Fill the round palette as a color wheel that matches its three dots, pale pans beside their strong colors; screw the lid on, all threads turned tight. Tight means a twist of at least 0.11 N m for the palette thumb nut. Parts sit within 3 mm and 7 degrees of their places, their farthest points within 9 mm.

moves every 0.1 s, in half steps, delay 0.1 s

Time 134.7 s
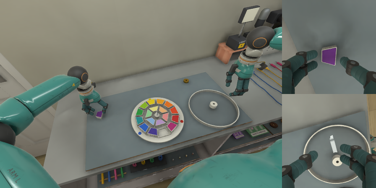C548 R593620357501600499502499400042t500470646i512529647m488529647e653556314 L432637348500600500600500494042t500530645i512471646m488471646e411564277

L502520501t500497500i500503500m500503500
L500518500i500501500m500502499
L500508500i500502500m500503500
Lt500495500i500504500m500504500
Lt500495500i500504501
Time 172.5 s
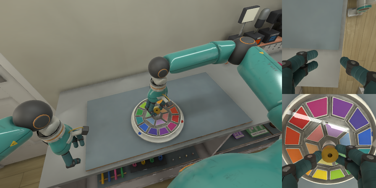C548 R506629340497600500403497475022t500480645i512520647m488518647e581571356 L432620292500600500523500403041t500530645i512471646m488471646e399556224

R501498498498618499500
R500500497498618499500e494486498
R500500497500618500500
R500498497500618500500
R498500499498618499500
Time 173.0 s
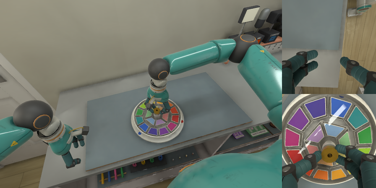C548 R507629339498600502425497567022t500480645i512520647m488518647e580569356 L432620292500600500523500403041t500530645i512471646m488471646e399556224

R498500499498618499500e496492499
R498500499500618500500
R498500499500616500500
R497500500500616500500e494490498
R497500500500614500500
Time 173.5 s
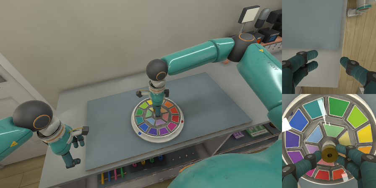C548 R506630339501600502534497594022t500480645i512520647m488518647e578567355 L432619292500600500523500403041t500530645i512471646m488471646e399557224

R497500500500596500500
R497500500497572500500
R499498502499540502500
R500498500500514500500
hold
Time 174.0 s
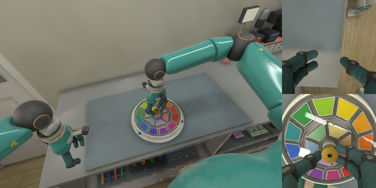C548 R506629339502600501578498563022t500480645i512520647m488518647e577567355 L432620292500600500523500403041t500530645i512471646m488471646e399557224

R500500500500500500500
Rt500510497i500492497m500493497
Rt500503499i500497499m500497499
Rt500499500i500501500m500501500
Rt500498500i500502500m500502500
Rt500497500i500503500m500503500
Rt500496500i500504500m500504500
hold
Rt500499500m500504500
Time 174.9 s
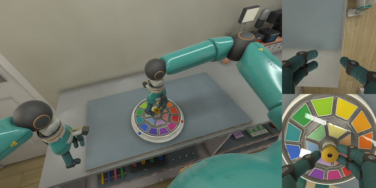C548 R506629339502600501578498562031t500475645i512524647m488522647e577567355 L432620292500600500523500403041t500530645i512471646m488471646e399557224

R500500500500496500500t500499500
R500500500500474500500e498494499
R500500500500446500500
R500500500500416500500
R503500500502396501500
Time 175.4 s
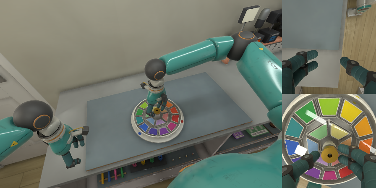C548 R506629339502600502550498587034t500474645i512525647m488525647e577567355 L432620292500600500523500403041t500530645i512471646m488471646e399557224

R503500500502386501500e504506501
R503500500500382500500
R502500501500382500500
R502500501500384500500e510508503
R502500501502384501500
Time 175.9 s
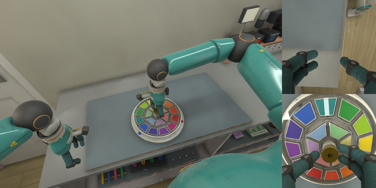C548 R506629339499600502458498591034t500474645i512525647m488525647e579569356 L432620292500600500523500403041t500530645i512471646m488471646e399557224

R502500501502382501500
R500500503500382500500e509504501
R499500504500382500500
R500500503502382501500
R499500502502384501500
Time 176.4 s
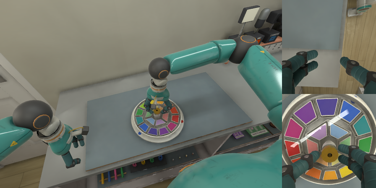C548 R507630340497600500400497494034t500474645i512525647m488525647e581571356 L432620292500600500523500403041t500530645i512471646m488471646e399556224

R499500502502384501500e496502499
R497500500500382500500
R499500502500382500500
R497500500502382501500
R497500500502382501500e493504500
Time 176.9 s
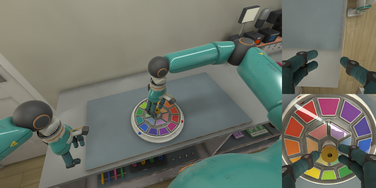C548 R506629340498600498449497414034t500474645i512525647m488525647e580574356 L432620292500600500523500403041t500530645i512471646m488471646e399556224

R498500499502384501500
R498500499502384501500
R498500499502382501500
R498500499503382500500e493500500
R498500499501386498500
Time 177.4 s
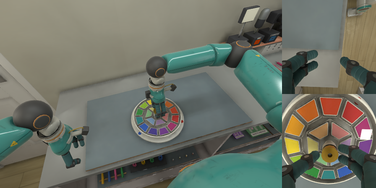C548 R506629340501600498561498421034t500474645i512525647m488525647e578575356 L432620292500600500523500403041t500530645i512471646m488471646e399556224

R498500499500404500500
R498500499500428500500t500504500i500495500m500495500
R501500498500460500500
Rt500504500i500495500m500494500
R500500500t500504500i500495500m500494500
